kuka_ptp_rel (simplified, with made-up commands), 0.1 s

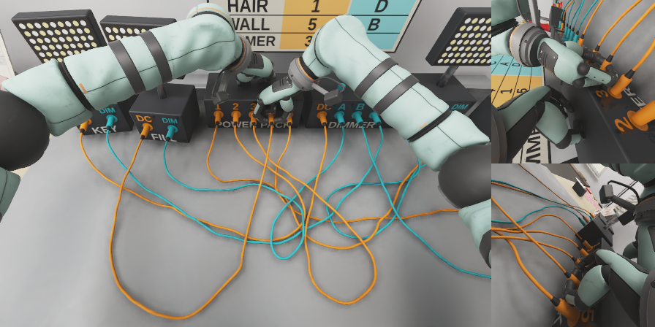R joints 86 36 -41 66 119 -94 -17, 644 -58 835, 1 -1 -100, 8 100 0, 0, tips 16 30 89, 16 48 91, 5 37 53. L joints 103 35 -69 69 84 -55 -10, 724 -18 886, 55 14 -82, -26 97 -1, 7, tips 14 -26 91, 15 -54 92, 5 -36 62. Torso joints 112. Base. Head 0 34. Camera 241 0 1203, 61 0 -79, 0 -100 0

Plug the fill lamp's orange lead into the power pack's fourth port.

R: PTP_REL {A1 0.16, A2 -0.22, A3 0.03, A4 -0.70, A5 0.04, A6 -0.08, A7 -0.39}
R: GRIP(0.0)
L: PTP_REL {A1 -0.02, A2 -0.08, A3 0.01, A4 -0.18, A5 0.07, A6 0.04, A7 -0.16}
L: GRIP(10.2)
